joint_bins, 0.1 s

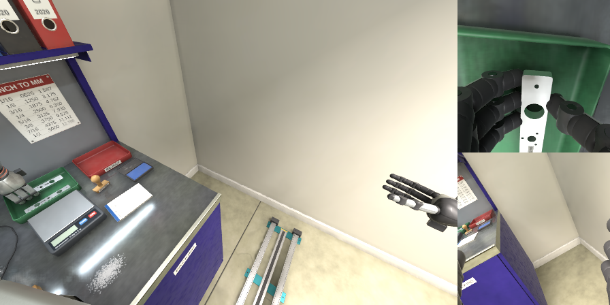R joints 9 31 26 82 -72 86 -144, 545 -421 196, 54 84 -7, 77 -52 -37, 126, tips 0 -75 145, 23 74 147, 0 74 147, -23 74 147. L joints 27 68 8 25 -131 71 8, 384 928 29, 12 23 -96, 36 90 26, 19, tips 0 20 144, 23 -17 146, 0 -17 147, -23 -17 146. Torso joints 785. Base. Camera 133 17 623, 74 15 -65, 19 -98 0

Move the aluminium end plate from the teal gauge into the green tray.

128 128 128 128 128 128 128 255 128 128 128 128 128 128 128 128 128 128 128 128 129 128 128 127 128 128 128 9 128 133 131 128 125 130 128 125 130 128 125 129 128 128 128 128
